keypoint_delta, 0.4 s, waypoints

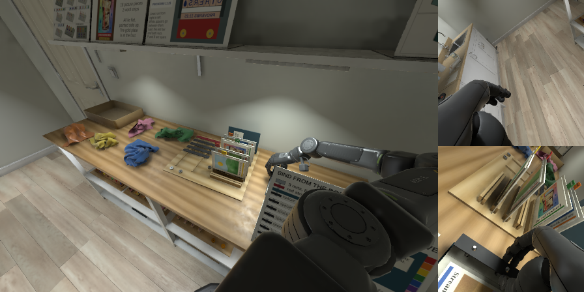R 273 558 479, 2 100 1, -89 1 47, 17, tips 15 29 124, 23 62 126, 6 62 126, -10 43 56, -22 42 51. L -474 274 -137, 0 100 0, 96 0 -29, 96, tips 15 12 123, 21 -106 124, 4 -106 125, -13 -107 122, -28 -104 102. Base. Head -43 39. Camera 618, 0 62 78, 100 0 0

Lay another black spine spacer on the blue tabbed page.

R498502500487500507513500493t501511497i499493498m500494498r500500500l500500500 L500501501500500499500500500 B501500500 E501500
